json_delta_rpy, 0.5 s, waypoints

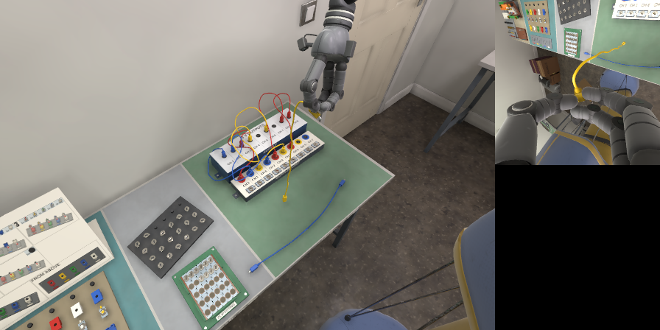R 452 -394 487, 9 61 -79, -52 -64 -56, 0, tips 0 -11 161, 15 16 163, -15 0 158. Base. Camera 494 119 921, 15 -60 -79, -98 -20 -4

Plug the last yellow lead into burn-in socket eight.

{"arm": {"position": {"x": -0.6, "y": 9.1, "z": 20.8}, "rotation": {"roll": -0.6, "pitch": -3.9, "yaw": 7.5}, "thumb": {"thumb_x": 0.0, "thumb_y": 11.1, "thumb_z": -7.1}, "index": {"index_x": 0.0, "index_y": -17.8, "index_z": -10.0}, "middle": {"middle_x": 0.0, "middle_y": -1.6, "middle_z": -1.2}}}
